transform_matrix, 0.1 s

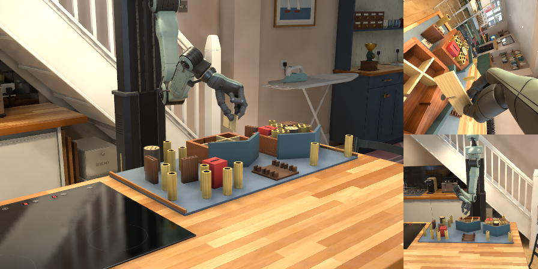R 590 -119 1126, 49 -20 -85, 42 91 3, 2, tips 20 43 149, 32 64 150, 8 64 150, -13 50 71. Base. Camera 1712 -1405 1494, -69 68 -25, 71 71 0
matrix: -0.765 0.423 0.485 0.590 0.373 0.906 -0.202 -0.119 -0.525 0.026 -0.851 1.126; gripper: 0.002; thumb: 0.020 0.043 0.149; index: 0.032 0.064 0.150; middle: 0.008 0.064 0.150; ring: -0.013 0.050 0.071
base: 0.000 0.000 0.000

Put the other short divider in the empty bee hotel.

matrix: -0.814 0.293 0.501 0.562 0.264 0.956 -0.131 -0.120 -0.518 0.025 -0.855 1.123; gripper: 0.000; thumb: 0.020 0.050 0.147; index: 0.031 0.061 0.149; middle: 0.008 0.061 0.149; ring: -0.013 0.050 0.072
